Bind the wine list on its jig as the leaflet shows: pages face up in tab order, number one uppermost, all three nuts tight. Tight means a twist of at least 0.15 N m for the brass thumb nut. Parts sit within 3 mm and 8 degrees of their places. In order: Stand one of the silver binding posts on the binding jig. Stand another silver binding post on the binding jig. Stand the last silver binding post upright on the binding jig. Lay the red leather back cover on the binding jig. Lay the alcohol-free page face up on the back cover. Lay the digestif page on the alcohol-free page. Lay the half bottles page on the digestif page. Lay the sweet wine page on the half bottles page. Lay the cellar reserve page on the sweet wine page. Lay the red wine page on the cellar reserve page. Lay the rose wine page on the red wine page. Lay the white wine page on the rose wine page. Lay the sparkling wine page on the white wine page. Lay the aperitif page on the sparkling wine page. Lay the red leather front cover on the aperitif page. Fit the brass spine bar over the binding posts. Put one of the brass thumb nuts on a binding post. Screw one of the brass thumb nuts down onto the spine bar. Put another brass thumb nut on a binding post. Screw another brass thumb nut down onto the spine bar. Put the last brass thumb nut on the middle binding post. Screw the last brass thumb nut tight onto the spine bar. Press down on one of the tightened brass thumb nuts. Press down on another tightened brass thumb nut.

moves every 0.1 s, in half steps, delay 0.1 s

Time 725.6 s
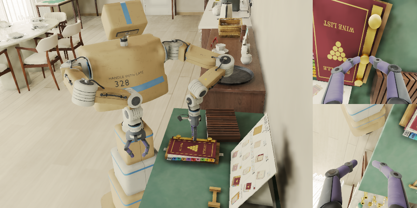C529 R465719523500600500600500507036t500473646i500526647e422624506 L538734576500600500503500600017t500517644i500483645e578641600

L496496502500612500500e497488492
L498496500498614500500
L498496500498614500500
L498496500500614500500
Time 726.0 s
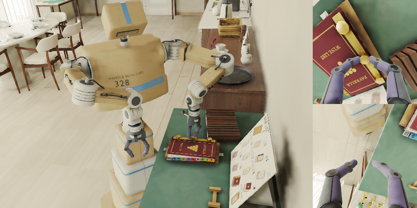C529 R466719523500600500600500507036t500473646i500526647e422624506 L538734576500600500574500567017t500517644i500483645e578639599

L496496502500616498500e495486488
L496496500500616498500
L496496500500612500500
L498496500500612500500
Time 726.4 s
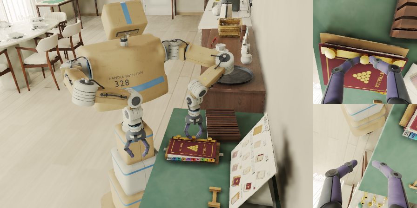C529 R466719523500600500600500507036t500473646i500526647e422624506 L538734576500600500599500489017t500517644i500483645e578636597

L498496502498612500500
L496496502498612500500e493486490
L496496502500612498500
L496496500500614498500
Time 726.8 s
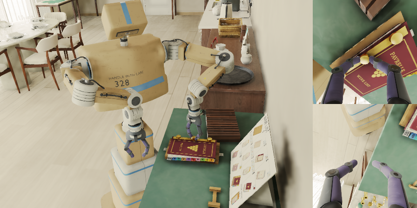C529 R466719523500600500600500507036t500473646i500526647e422624506 L538734576499600500559500420017t500517644i500483645e577635597

L498496502500614500500
L498496502500612500500
L498496502500612500500e495488492
L496496500500612500500
